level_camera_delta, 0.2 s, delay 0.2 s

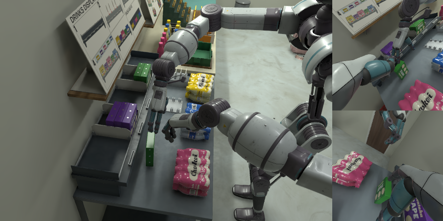R 10 881 912, 1 100 0, -29 1 -96, 119, tips 21 -12 152, 30 128 154, 5 129 154. L 97 781 704, 2 100 3, 89 0 -46, 0, tips 69 -107 92, 30 -90 155, 6 -90 155. Base. Camera 1089, 3 67 74, 100 -5 0

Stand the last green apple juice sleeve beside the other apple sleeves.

R469519433499471501500t500500500i500500500 L506500476495502502500t500500500i500500500m500500500 B500500500
